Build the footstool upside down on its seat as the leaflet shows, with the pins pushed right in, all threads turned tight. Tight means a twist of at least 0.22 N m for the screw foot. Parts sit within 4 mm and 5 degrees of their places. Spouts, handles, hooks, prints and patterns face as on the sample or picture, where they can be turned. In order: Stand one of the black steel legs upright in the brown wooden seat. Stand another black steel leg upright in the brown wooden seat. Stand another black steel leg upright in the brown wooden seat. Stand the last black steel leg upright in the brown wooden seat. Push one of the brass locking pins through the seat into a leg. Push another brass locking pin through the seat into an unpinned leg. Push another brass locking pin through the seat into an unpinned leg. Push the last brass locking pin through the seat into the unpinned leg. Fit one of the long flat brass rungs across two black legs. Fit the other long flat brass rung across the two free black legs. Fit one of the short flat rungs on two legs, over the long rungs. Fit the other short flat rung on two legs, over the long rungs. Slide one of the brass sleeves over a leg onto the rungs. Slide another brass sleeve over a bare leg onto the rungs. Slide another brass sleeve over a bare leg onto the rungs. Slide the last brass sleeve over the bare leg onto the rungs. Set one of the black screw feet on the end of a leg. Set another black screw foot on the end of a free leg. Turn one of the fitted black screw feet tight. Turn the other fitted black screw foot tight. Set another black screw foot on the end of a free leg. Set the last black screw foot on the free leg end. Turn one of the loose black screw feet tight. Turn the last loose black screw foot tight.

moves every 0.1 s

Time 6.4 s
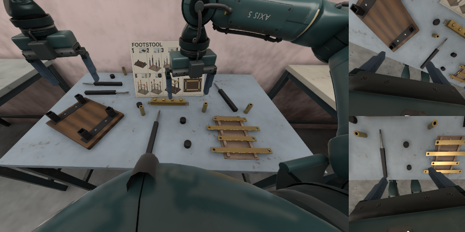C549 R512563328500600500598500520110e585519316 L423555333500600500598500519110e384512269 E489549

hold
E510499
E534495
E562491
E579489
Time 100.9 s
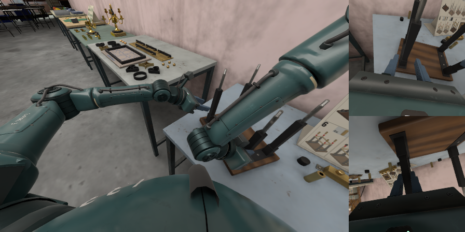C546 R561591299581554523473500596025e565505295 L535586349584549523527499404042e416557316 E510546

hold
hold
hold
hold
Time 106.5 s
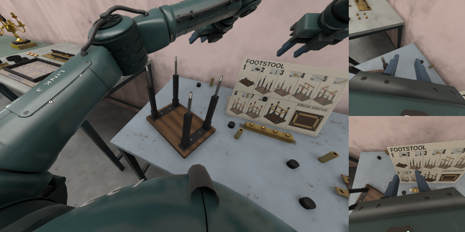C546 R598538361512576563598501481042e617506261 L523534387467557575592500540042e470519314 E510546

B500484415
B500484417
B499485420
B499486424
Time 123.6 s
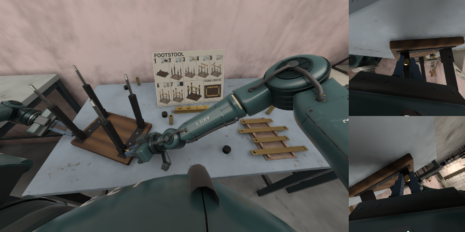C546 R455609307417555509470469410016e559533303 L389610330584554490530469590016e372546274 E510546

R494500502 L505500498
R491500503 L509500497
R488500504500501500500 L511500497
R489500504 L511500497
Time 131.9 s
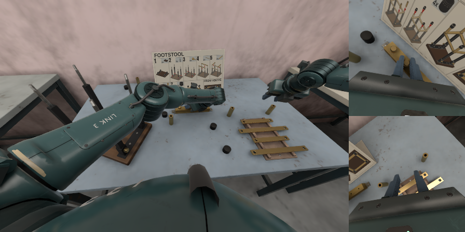C546 R610585360516582555595501470038e625525261 L519614379455571554576499565016e483551312 E510546

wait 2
L500494500
L501487500
L501481500
L500477500
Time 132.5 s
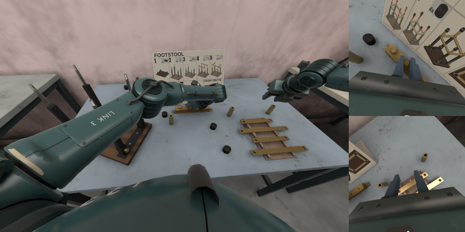C546 R610585360516582555595501470038e625525261 L520609379455571554576499565016e482548313 E510546

L500468500
Re500500500 L500457500e494472505
L500447500e494467504
L500440501e496464501
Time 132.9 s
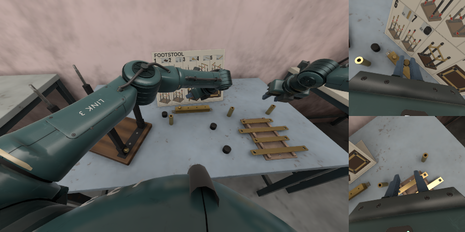C546 R610585360516582555595501470038e625525261 L520593379455571554576499565016e479538315 E510546

L500437501
L500437500
L500441500
L500447500
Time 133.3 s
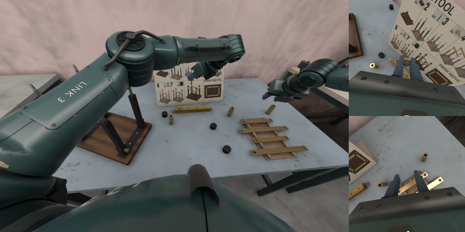C546 R610585360516582555595501470038e625525261 L519567379455571554576499565016e478524314 E510546

L500462500
L500476500
L500489501
hold
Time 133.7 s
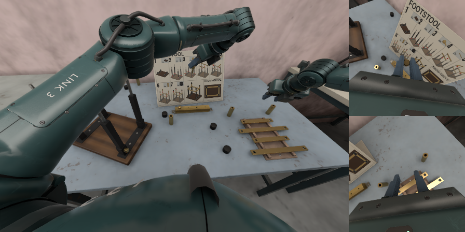C546 R610585360516582555595501470038e625525261 L520555379455571554576499565016e479520312 E510546

hold
hold
B500502502
B500506507
B500513515
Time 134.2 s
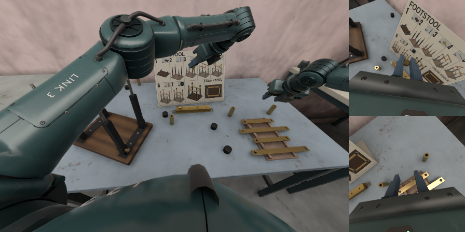C546 R610585360516582555595501470038e624525261 L520555379454571554576499565016e479520312 E510546

B500521523
B500527529
B500531534
B500534537
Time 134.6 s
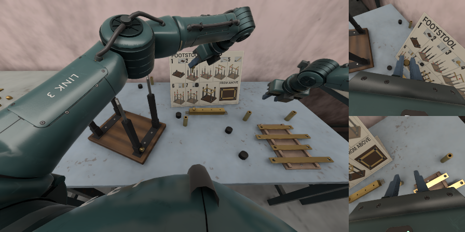C546 R610585360516582555595501470038e625525261 L520555379454571554576499565016e479520312 E510546

B500535539
B500535539
B500533537
B500530532
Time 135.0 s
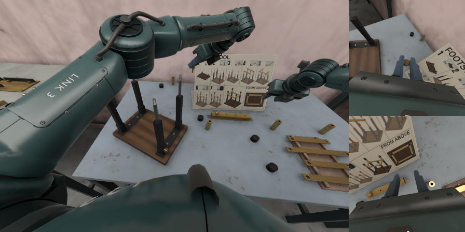C546 R610585360516582555595501470038e625525261 L520555379455571554576499565016e479520312 E510546

B500525527
B500518520
B500511513
hold
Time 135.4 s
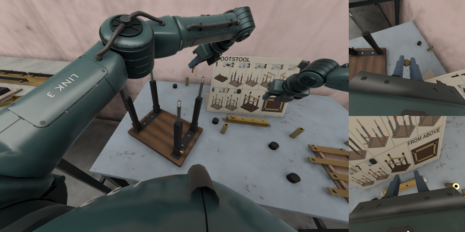C546 R610585360517582555595501470038e625525261 L520555379455571554576499565016e480520312 E510546

hold
hold
hold
L499500500
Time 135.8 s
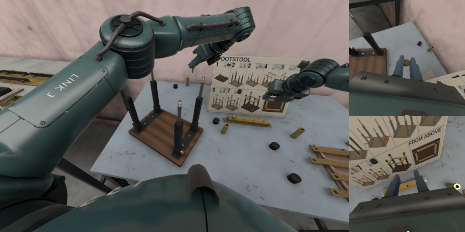C546 R610585360516582555595501470038e625525261 L520555379454571554576499565016e479520312 E510546

hold
hold
R494503499500501500500 L495500503498500497500
R487508498500503500500 L489501507496501494500
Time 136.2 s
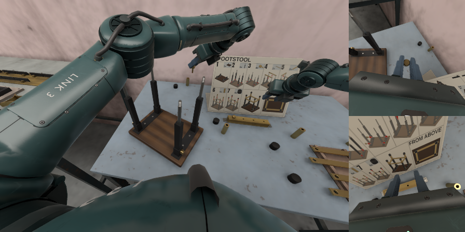C546 R609585360517582555595501470038e624525261 L519555379455572553576499565016e478519313 E510546

R474515496500506500500 L478503513493502488500
R464521494499509500500 L469504518490503482500
R455527493499511500500 L458505523486503476500
R450528493500512500500e477504534 L452506526483504472500
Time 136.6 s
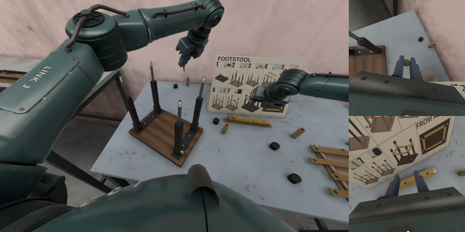C546 R596593358523582552591501459038e620526268 L507557386476587543577490563016e460519319 E510546

R452528492501512500500e474503534 L450511524482504469500
R458524493501510500500 L450517519482504468500
R469519495500508500500 L452526511483504468500
R480512497500505500500 L456533503484504468500
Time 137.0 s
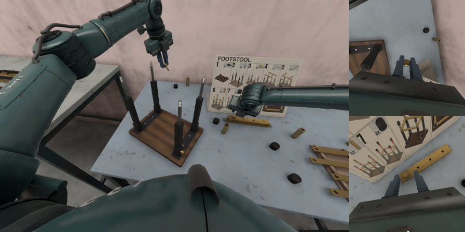C546 R578604355530582549584501446038e610529281 L487563394520596519572472563016e436528322 E510546

R491505498 L461541493487504469500e448538495
L467546486490504471500
L474549480492503474500
L478551477493502477500
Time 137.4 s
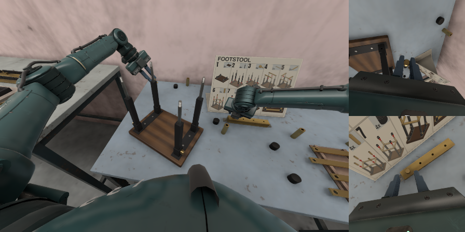C546 R576605355531582548583501445038e609529282 L473582390558581502560455566016e416546318 E510546

L482550476494502479500
L485547477496502481500
L490542480497502485500
L495535484497501490500
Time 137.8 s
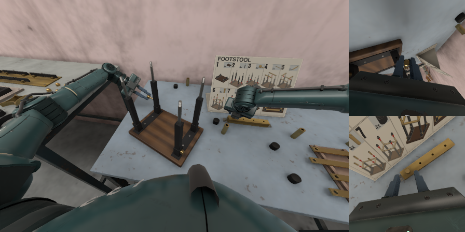C546 R576605355531582548583501445038e609529282 L466599382577564496549445567016e406562310 E510546

L501526488498501494500
L504519492
L504510496
hold
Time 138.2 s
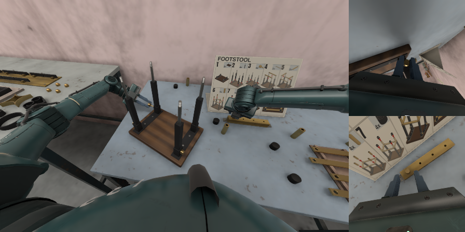C546 R576605355531582548583501445038e609529282 L467610377581558494546443568016e406568307 E510546

hold
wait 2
L501500500
hold
hold
